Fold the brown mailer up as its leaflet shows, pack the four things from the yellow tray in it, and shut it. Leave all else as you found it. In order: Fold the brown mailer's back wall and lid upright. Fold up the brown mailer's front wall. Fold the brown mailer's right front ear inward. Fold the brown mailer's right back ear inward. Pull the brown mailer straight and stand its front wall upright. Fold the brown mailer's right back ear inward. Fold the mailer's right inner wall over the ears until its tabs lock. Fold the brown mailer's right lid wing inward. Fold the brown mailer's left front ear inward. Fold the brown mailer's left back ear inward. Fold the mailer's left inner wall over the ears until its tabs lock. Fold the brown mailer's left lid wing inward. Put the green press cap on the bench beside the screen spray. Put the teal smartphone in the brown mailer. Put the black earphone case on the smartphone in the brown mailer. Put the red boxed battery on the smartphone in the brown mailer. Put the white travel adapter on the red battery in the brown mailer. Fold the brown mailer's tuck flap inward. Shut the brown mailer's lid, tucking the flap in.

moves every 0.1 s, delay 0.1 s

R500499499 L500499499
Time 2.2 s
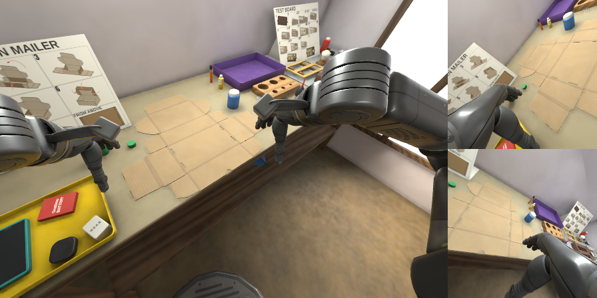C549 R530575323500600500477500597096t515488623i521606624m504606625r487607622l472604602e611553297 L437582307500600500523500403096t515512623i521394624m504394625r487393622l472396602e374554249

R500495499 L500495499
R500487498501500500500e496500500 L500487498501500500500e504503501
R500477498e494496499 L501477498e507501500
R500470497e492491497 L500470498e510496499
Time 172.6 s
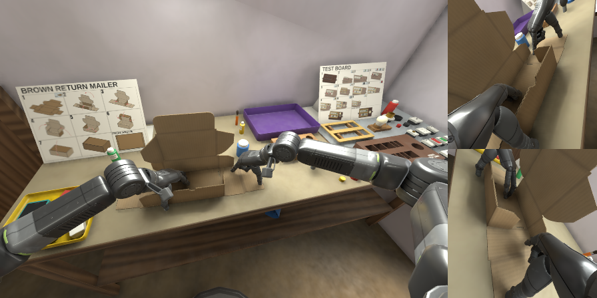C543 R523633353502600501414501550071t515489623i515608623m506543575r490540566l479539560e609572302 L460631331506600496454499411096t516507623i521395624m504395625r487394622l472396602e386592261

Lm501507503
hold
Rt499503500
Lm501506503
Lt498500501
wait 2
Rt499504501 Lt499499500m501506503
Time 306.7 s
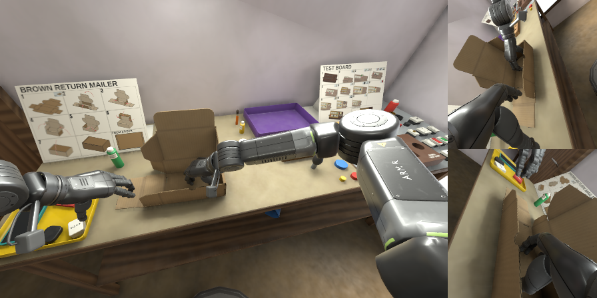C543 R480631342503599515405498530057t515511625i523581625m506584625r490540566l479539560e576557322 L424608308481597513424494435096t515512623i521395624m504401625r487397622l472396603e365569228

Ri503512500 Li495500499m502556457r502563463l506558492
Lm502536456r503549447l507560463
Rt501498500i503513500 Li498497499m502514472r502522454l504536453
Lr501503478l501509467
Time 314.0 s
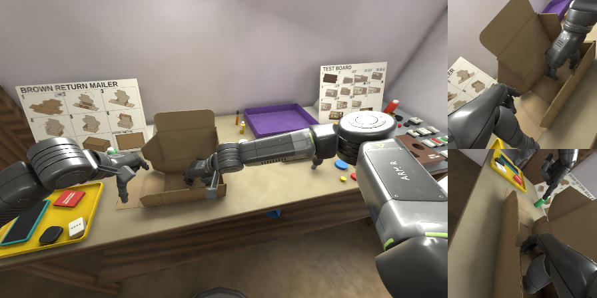C543 R480631342502599516405497530049t514519623i523583625m506583625r490540565l479539558e576558322 L437607327499600500487499401072t515512623i515394624m506456575r490460566l479461560e376578254

L501499526
L496500527
L496500528
L496500528
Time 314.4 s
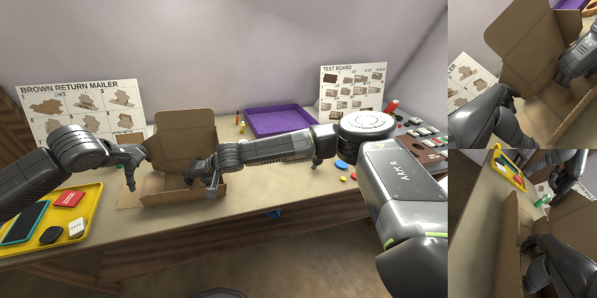C543 R480631342502599516405497530049t514519623i523583625m506583625r490540565l479539558e576558322 L436606337500600499491499400071t515512623i515396624m506456575r490460566l479461560e380578260

L497500527i500497499
L498500518
hold
L501500498i500496498e497497498
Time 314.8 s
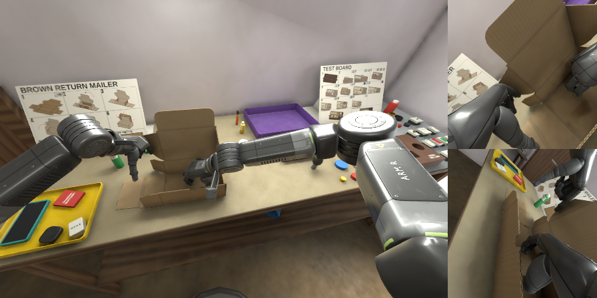C543 R480631342502599516405497530049t514519623i523583625m506583625r490540565l479539558e576558322 L435607344500600499491499400071t515512623i515396624m506456575r490460566l479461560e382578264

L502500492
L503500490
L503500490
L502500494i500498499
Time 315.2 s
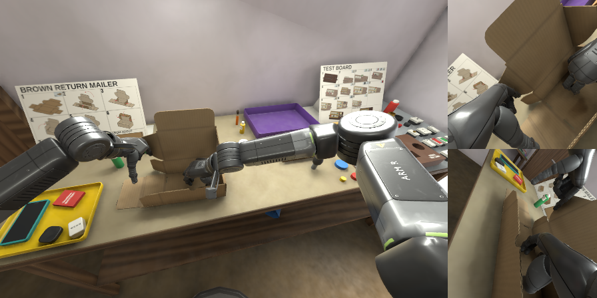C543 R480631342502599516405497530049t514519623i523583625m506583625r490540565l479539558e576558322 L436606341500600499491499400071t515512623i515396624m506456575r490460566l479461560e381577262

hold
hold
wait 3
L501499500
L502499500
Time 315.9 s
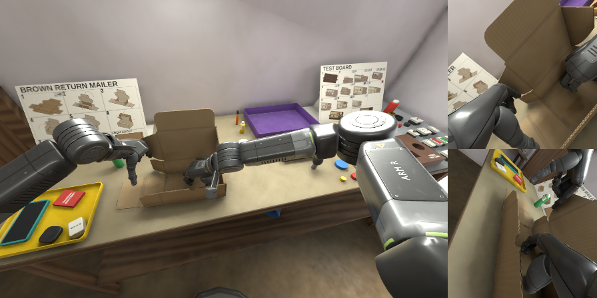C543 R480631342502599516405497530049t514519623i523583625m506583625r490540565l479539558e576558322 L436606340500600499491499400070t515512623i515398625m506456575r490460566l479461560e380577261

hold
L501500501
hold
hold
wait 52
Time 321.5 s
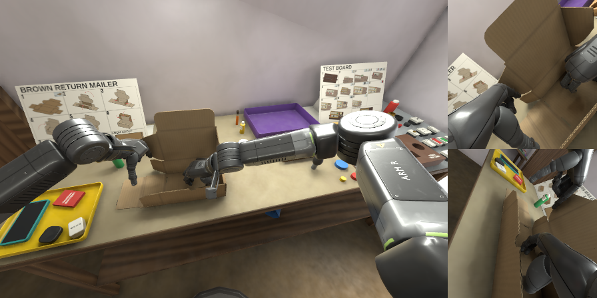C543 R480631342502599516405497530049t514519623i523583625m506583625r490540565l479539558e576558322 L436606340500600499491499400070t515512623i515398625m506456575r490460566l479461560e380577261

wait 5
L501500499500501500500
L499502488501507503500
L497504475501514506500
L495505466501519507500
L495505465501520507500
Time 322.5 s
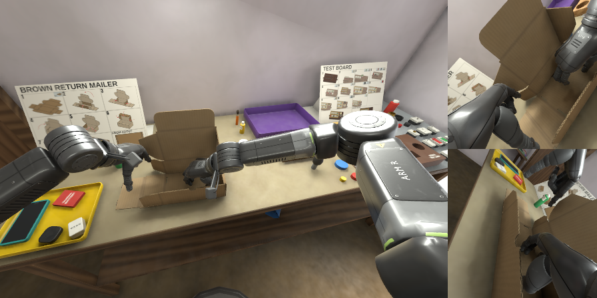C543 R480631341502599516405497530049t514519623i523583625m506583625r490540565l479539558e576558322 L435607333495600501480500402070t515512623i515398625m506456575r490460566l479461560e378577258

L494505465502521508500
L495505465502520508500
L495505466502520507500
L495505466501520507500
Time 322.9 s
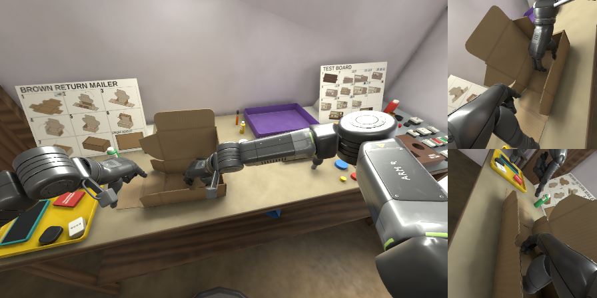C543 R480631342502599516405497530049t514519623i523583625m506583625r490540565l479539558e576558322 L432609320485599506454499411070t515512623i515397625m506456575r490460566l479461560e371575246

L495506466501520507500
L495508469501518507500
L496516479500513505500
L497525492500507503500
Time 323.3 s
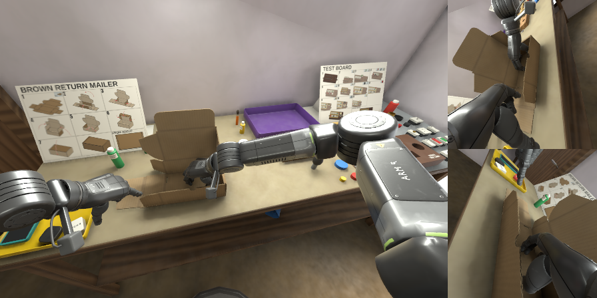C543 R480631342502599516405497530049t514519623i523583625m506583625r490540565l479539558e576558322 L430612307479597513434496425070t515512623i515397625m506456575r490460566l479461560e367572233

L498532501
L497533507499501500500
L496528514498501498500
L496521521497501497500e504506511
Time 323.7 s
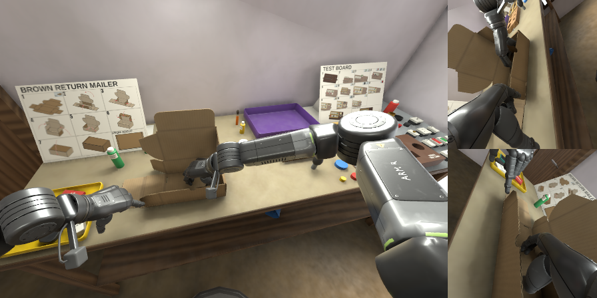C543 R480631342502599516405497530049t513519623i523583625m506583625r490540565l479539558e576558322 L429623307478597514430494428070t515512623i515397625m506456575r490460566l479461560e367574229

L497513529495502495500
L499507534493505494500
L505505537492509493500i500496498
L510504536491513493500i499495498
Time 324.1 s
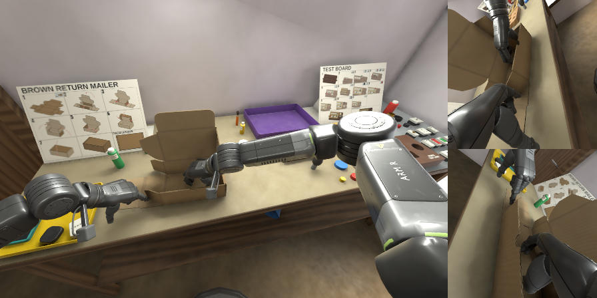C543 R480631342502599516405497530049t513519623i523583625m506583625r490540565l479539558e576558322 L428629319487599506425494434070t515512623i516398625m506456575r490460566l479461560e370578240

L515503532491516493500i499494498
L518502526491517494500i499493497
L521501520492518495500i500493497
L523500515492517496500
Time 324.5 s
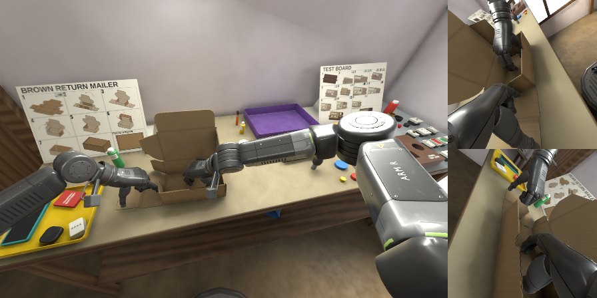C543 R480631342502599516405497530049t514519623i523583625m506583625r490540565l479539558e576558322 L433630328495600497414494450071t515512623i515396624m506456575r490460566l479461560e376581251

L525500508493516496500
L525500502493513497500
L522501495495510498500i500494497
L517501490496506499500
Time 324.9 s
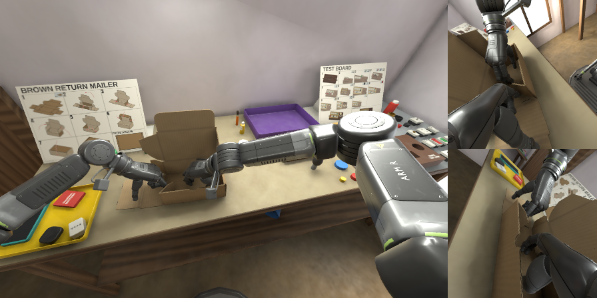C543 R480631342502599516405497530049t514519623i523583625m506583625r490540565l479539558e576558322 L443631330498599488405494470071t515512623i515396624m506456575r490460566l479461560e385583264

L514501488497504499500i500493497
L512501488498503499500
L509500492i501494498
L503500498i501495498
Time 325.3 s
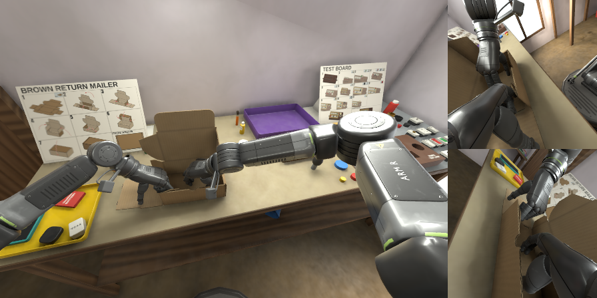C543 R480631342502599516405497530049t514519623i523583625m506583625r490540565l479539558e576558322 L448631326499599485403495474072t515512623i515393623m506456575r490460566l479461560e385584264

L494500507501498501500
L486500514502496501500i501498499
L480500515504493502500i501499499
L477500511505491502500i501500500e489494489
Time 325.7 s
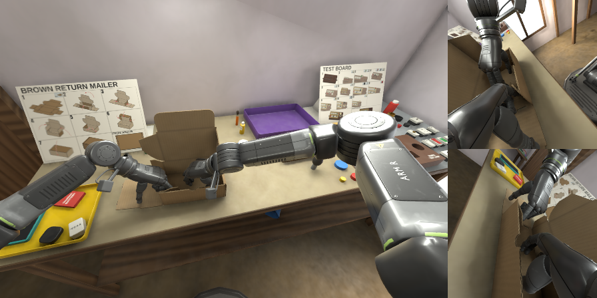C543 R480631342502599516405497530049t514519623i523583625m506583625r490540565l479539558e576558322 L443631329498599488405494470072t515512623i515392623m506456575r490460566l479461560e384584263

L477499504506488503500i500499500
L478498498507486503500i499500500
L482499492507484504500
L486499488506484504500i500502500
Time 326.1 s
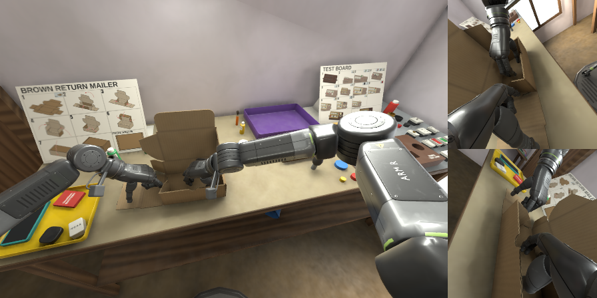C543 R480631342502599516405497530049t514519623i523583625m506583625r490540565l479539558e576558322 L436631330496600495411494455072t515512623i515393623m506456575r490460566l479461560e380582258

L489498487505484504500
L490498487505485503500
L494499492504490502500i500499500
hold
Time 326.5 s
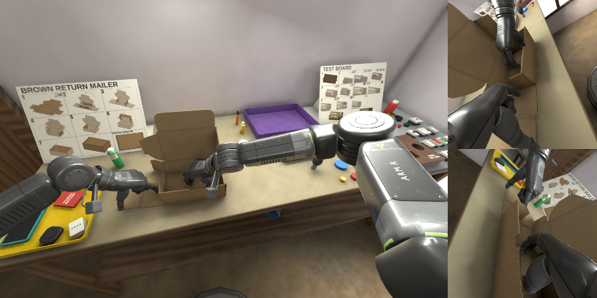C543 R480631342502599516405497530049t514519623i523583625m506583625r490540565l479539558e576558322 L430630325492600501423494436071t515512623i515395623m506456575r490460566l479461560e373580246

L501500501500499500500
hold
hold
hold
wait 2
